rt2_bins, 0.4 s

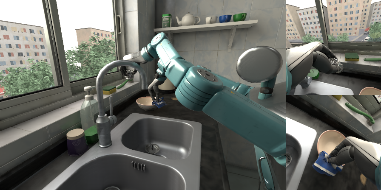R 685 -159 70, -22 10 -97, 89 -39 -24, 1, tips 13 36 125, 20 51 126, 4 52 126. L 778 -2 258, 45 -45 -77, -83 -52 -18, 17, tips 15 -25 125, 21 -57 125, 4 -58 126. Camera 439 638 349, 37 -89 -28, -93 -38 -2

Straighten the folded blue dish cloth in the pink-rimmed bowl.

0 149 118 109 123 117 128 255 128 128 128 128 128 128 128 128 128 128 128 128 128 128 128 249 128 128 128 128 128 128 128 128 128
